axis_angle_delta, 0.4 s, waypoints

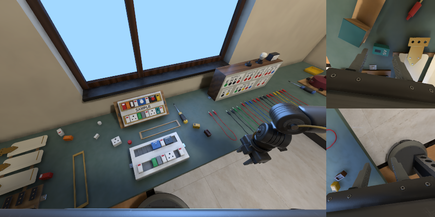R 342 -386 121, 0 0 -100, -99 -11 0, 50. L 125 806 59, 0 0 -100, 99 16 0, 60. Base. Head 0 48. Camera 129 0 706, 67 0 -74, 0 -100 0

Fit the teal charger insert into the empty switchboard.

right position: 0.0 0.0 0.0; rotation: -0.45 0.15 -0.88 0.1
left position: 0.1 -0.1 -1.2; rotation: 0.05 0.02 1.00 1.0
base: 0.0 0.0 0.0
head: -0.1 0.0
